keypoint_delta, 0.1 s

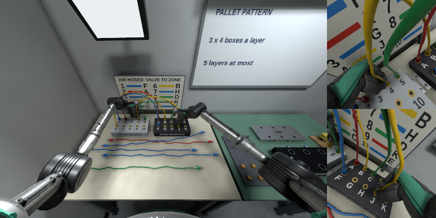R 104 528 484, -18 98 -2, -8 1 100, 0, tips 15 37 125, 24 48 125, 6 54 127, -10 42 60, -21 40 55. L -182 530 545, 18 98 -4, -15 -1 -99, 1, tips 14 -36 125, 24 -54 126, 6 -51 125, -10 -41 60, -21 -40 54. Base. Head 0 40. Camera 616, 0 65 76, 100 0 0

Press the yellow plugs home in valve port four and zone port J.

R501497500500501501500501501t501507498i499499500m500496498r500499501l500500501 L498499500501501505499501496t501495499i499503499m500499500r500500501l500500501 B500500500
